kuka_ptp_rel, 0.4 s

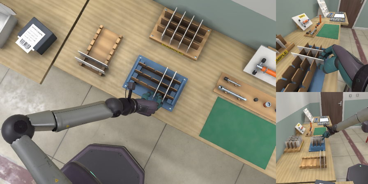R joints -84 82 -59 108 57 9 90, 541 180 65, 56 22 -80, 39 -92 1, 13, tips 15 32 124, 24 61 125, 6 60 125, -10 40 62, -22 39 57. Torso joints 745. Camera 383 78 1389, 8 12 -99, 77 -64 -1

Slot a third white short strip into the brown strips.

PTP_REL {A1 3.85, A2 -18.17, A3 6.06, A4 6.06, A5 -8.39, A6 -12.51, A7 -13.45}
GRIP(14.2)
SET_middle({middle_x 0.0, middle_y 0.9, middle_z 0.4})
SET_ring({ring_x 0.1, ring_y -0.3, ring_z 2.8})
SET_little({little_x 0.0, little_y -0.1, little_z 0.9})
